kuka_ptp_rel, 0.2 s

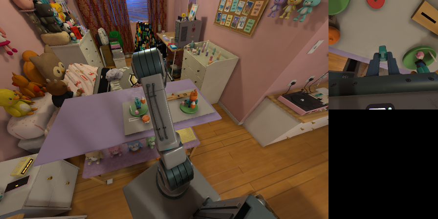R joints 11 35 -19 88 -1 71 -41, 507 -247 152, -28 -8 -96, 24 -97 1, 16. Torso joints 570. Camera -12 103 681, 55 -40 -73, -59 -81 0

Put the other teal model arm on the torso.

PTP_REL {A1 -3.74, A2 -0.60, A3 0.06, A4 1.11, A5 3.15, A6 1.58, A7 10.10}
GRIP(0.4)
